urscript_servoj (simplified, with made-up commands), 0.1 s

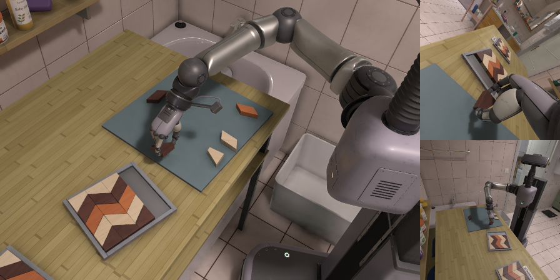R joints 97 49 78 102 -81 -45 -10, 513 -51 867, 1 1 -100, 51 86 1, 26, tips 12 13 104, 12 65 105, 5 38 52, -8 35 47. Torso joints 687. Base. Camera 350 564 1618, 6 -66 -75, -98 -18 8
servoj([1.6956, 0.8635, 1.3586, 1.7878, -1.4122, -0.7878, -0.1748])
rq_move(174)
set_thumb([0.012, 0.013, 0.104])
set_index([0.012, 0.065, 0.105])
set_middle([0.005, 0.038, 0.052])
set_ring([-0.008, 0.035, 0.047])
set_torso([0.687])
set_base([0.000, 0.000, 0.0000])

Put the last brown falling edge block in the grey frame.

servoj([1.7399, 0.6769, 1.3136, 1.8328, -1.6314, -0.7394, 0.2408])
rq_move(222)
set_thumb([0.013, 0.026, 0.102])
set_index([0.014, 0.053, 0.104])
set_middle([0.005, 0.038, 0.053])
set_ring([-0.008, 0.036, 0.047])
set_torso([0.686])
